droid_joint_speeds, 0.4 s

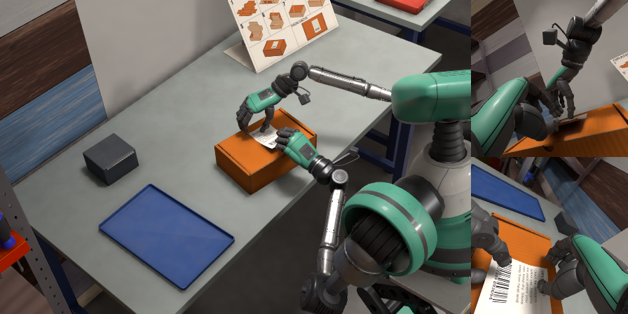R joints 72 18 -50 63 80 -60 -37, 661 1 886, 11 21 -97, 43 87 24, 36, tips 15 22 125, 21 72 125, 4 72 126, -12 73 121, -28 75 110. L joints 26 15 -54 108 -72 -58 91, 557 -12 907, 90 -9 -43, -44 -16 -88, 9, tips 15 -30 124, 15 -65 125, 6 -43 74, -10 -40 66, -22 -39 59. Torso joints 200. Base. Camera -348 931 2140, 54 -46 -70, -69 -72 -6

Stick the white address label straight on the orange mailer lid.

[0.01, 0.00, 0.00, 0.00, 0.00, 0.00, 0.00, 0.52, 0.000, 0.000, 0.000, 0.000, 0.000, 0.000, 0.000, 0.000, 0.000, 0.000, 0.000, 0.000, 0.000, 0.000, 0.000, 0.01, 0.31, 0.22, 0.48, 0.82, 0.07, -0.63, 0.90, 0.000, 0.000, 0.000, 0.000, 0.000, 0.000, 0.000, 0.000, 0.000, 0.000, 0.000, 0.000, 0.000, 0.000, 0.000, -0.002, 0.000, 0.000, 0.000]
